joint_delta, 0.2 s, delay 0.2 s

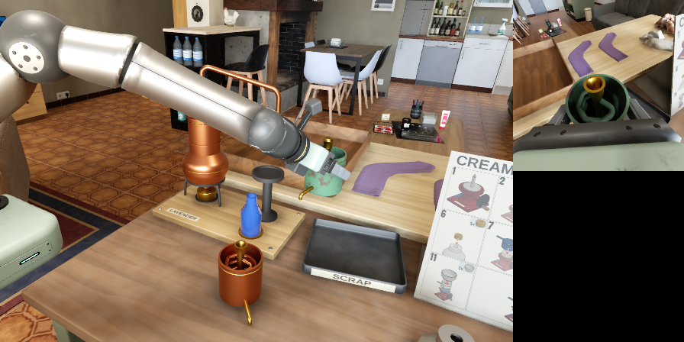R joints -26 47 14 72 59 21 97, 652 520 178, 37 76 -54, 90 -44 0, 83. Torso joints 409. Base. Camera 834 -179 499, -42 80 -43, 88 47 3

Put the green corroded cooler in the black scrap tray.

R442624385337483461640489 B500500500
